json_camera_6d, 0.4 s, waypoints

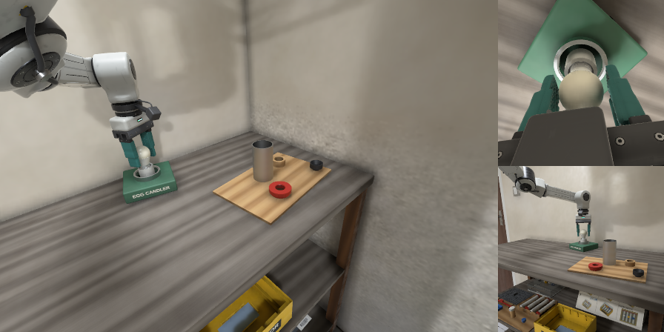R -293 -25 664, 5 87 49, 29 -48 83, 55. Base. Camera 1202, -5 -87 -49
{"arm": {"position": [-0.293, -0.025, 0.664], "rotation": [-0.955, -0.100, 0.279, 0.292, -0.479, 0.828], "gripper": 0.055}, "base": [0.000, 0.000, 0.000]}

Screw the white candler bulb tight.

{"arm": {"position": [-0.293, -0.025, 0.664], "rotation": [-0.796, 0.330, -0.507, -0.602, -0.360, 0.712], "gripper": 0.055}, "base": [0.000, 0.000, 0.000]}
